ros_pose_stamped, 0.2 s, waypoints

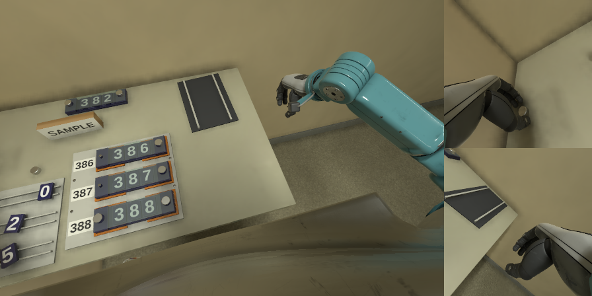R 454 -288 97, -1 0 -100, 100 0 -1, 30, tips 15 24 124, 21 69 126, 4 69 125. L 542 587 22, 2 1 -100, -87 -50 -2, 31, tips 15 -24 124, 21 -70 125, 4 -70 126. Base. Camera 134 -16 556, 46 -12 -88, -25 -97 0
right_pose: {position: {x: 0.4541, y: -0.2884, z: 0.0968}, orientation: {x: -0.707, y: -0.707, z: 0.003, w: 0.001}}
right_gripper: {position: 0.0300}
right_thumb: {thumb_x: 0.0152, thumb_y: 0.0241, thumb_z: 0.1243}
right_index: {index_x: 0.0208, index_y: 0.0690, index_z: 0.1257}
right_middle: {middle_x: 0.0038, middle_y: 0.0693, middle_z: 0.1254}
left_pose: {position: {x: 0.5424, y: 0.5868, z: 0.0222}, orientation: {x: -0.866, y: 0.500, z: -0.004, w: 0.009}}
left_gripper: {position: 0.0312}
left_thumb: {thumb_x: 0.0149, thumb_y: -0.0237, thumb_z: 0.1244}
left_index: {index_x: 0.0212, index_y: -0.0700, index_z: 0.1252}
left_middle: {middle_x: 0.0038, middle_y: -0.0697, middle_z: 0.1257}
base: {forward: 0.0000, left: 0.0000, turn_left: 0.000}

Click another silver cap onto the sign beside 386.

right_pose: {position: {x: 0.4538, y: -0.2889, z: 0.0972}, orientation: {x: -0.712, y: -0.702, z: 0.002, w: 0.000}}
right_gripper: {position: 0.0302}
right_thumb: {thumb_x: 0.0150, thumb_y: 0.0247, thumb_z: 0.1243}
right_middle: {middle_x: 0.0038, middle_y: 0.0702, middle_z: 0.1254}
left_pose: {position: {x: 0.5437, y: 0.5871, z: 0.0168}, orientation: {x: -0.863, y: 0.505, z: -0.005, w: 0.007}}
left_gripper: {position: 0.0090}
left_thumb: {thumb_x: 0.0150, thumb_y: -0.0361, thumb_z: 0.1244}
left_index: {index_x: 0.0211, index_y: -0.0591, index_z: 0.1252}
left_middle: {middle_x: 0.0038, middle_y: -0.0571, middle_z: 0.1251}
base: {forward: -0.0002, left: 0.0001, turn_left: 0.000}
